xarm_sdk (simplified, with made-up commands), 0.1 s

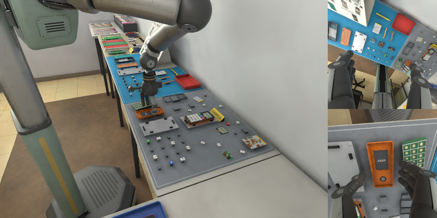R 342 -237 43, 1 0 -100, 33 95 1, 76, tips 0 -48 145, 23 46 146, 0 46 146, -23 46 146. L 595 52 429, 0 0 -100, 0 -100 0, 126, tips 0 76 145, 23 -74 147, 0 -74 147, -23 -74 147. Base. Camera -113 -866 557, 54 63 -56, 76 -65 0
right.set_servo_cartesian([342.4, -237.4, 43.3, 179.6, 0.3, 161.0])
right.set_gripper_position(515)
right.move_thumb(0.0, -48.3, 145.2)
right.move_index(23.0, 45.9, 146.4)
right.move_middle(0.0, 45.9, 146.4)
right.move_ring(-23.0, 45.9, 146.4)
left.set_servo_cartesian([595.1, 51.6, 429.4, -179.9, 0.1, 0.0])
left.set_gripper_position(850)
left.move_thumb(0.0, 75.7, 144.9)
left.move_index(23.0, -74.0, 146.6)
left.move_middle(0.0, -74.0, 146.6)
left.move_ring(-23.0, -74.0, 146.6)
base.move(0.0, 0.0, 0.0)

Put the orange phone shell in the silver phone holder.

right.set_servo_cartesian([342.5, -236.7, 40.7, 179.6, 0.3, 161.0])
right.set_gripper_position(518)
right.move_thumb(0.0, -47.8, 145.2)
right.move_index(23.0, 46.3, 146.4)
right.move_middle(0.0, 46.3, 146.4)
right.move_ring(-23.0, 46.3, 146.4)
left.set_servo_cartesian([595.1, 51.6, 429.5, -180.0, 0.0, 0.0])
